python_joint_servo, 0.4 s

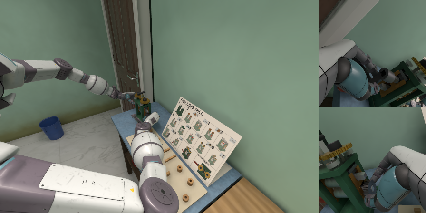R joints 69 28 -90 96 -20 -30 146, 699 176 77, 17 84 -52, 98 -8 18, 21, tips 21 28 153, 23 83 154, 9 56 79. L joints 78 60 -110 63 31 58 127, 705 405 79, -3 -99 -16, -100 3 1, 12, tips 21 -40 153, 34 -72 155, 8 -73 155. Torso joints 534. Camera 311 -566 721, 46 70 -56, 83 -55 -1
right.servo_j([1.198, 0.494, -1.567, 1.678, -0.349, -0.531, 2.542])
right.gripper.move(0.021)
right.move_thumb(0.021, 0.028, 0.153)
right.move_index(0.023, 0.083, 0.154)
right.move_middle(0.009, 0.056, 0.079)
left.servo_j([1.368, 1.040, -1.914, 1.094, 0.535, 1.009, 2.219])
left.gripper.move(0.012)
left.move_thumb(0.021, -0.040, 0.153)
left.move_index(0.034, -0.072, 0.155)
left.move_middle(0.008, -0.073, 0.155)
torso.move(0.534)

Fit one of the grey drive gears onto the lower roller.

right.servo_j([1.195, 0.480, -1.564, 1.671, -0.345, -0.537, 2.536])
right.gripper.move(0.006)
right.move_thumb(0.024, 0.055, 0.146)
right.move_index(0.027, 0.059, 0.146)
left.servo_j([1.367, 1.040, -1.914, 1.095, 0.535, 1.009, 2.218])
left.gripper.move(0.000)
left.move_thumb(0.025, -0.067, 0.143)
left.move_index(0.032, -0.058, 0.150)
left.move_middle(0.008, -0.061, 0.149)
